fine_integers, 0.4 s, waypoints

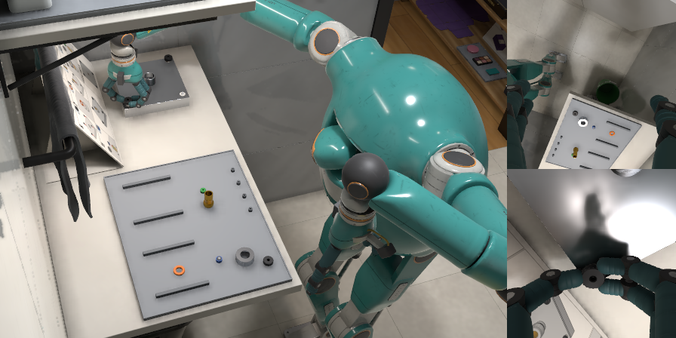R 476 -518 38, 0 0 -100, -83 56 0, 12, tips 0 -16 129, 12 13 130, -12 13 130. L 339 320 319, -1 0 -100, 96 26 -1, 126, tips 0 75 145, 12 -74 147, -12 -74 147. Base. Camera 849 885 1350, -33 -59 -74, -90 42 6
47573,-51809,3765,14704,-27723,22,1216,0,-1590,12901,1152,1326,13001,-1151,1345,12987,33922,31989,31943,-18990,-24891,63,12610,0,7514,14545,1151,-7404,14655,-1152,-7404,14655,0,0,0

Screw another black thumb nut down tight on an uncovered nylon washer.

47366,-51849,3671,439,-31347,140,9,0,-905,12582,1151,773,12801,-1151,812,12716,33925,31996,31911,-19029,-24799,71,12610,0,7514,14544,1151,-7404,14655,-1151,-7404,14655,-24,-21,-1
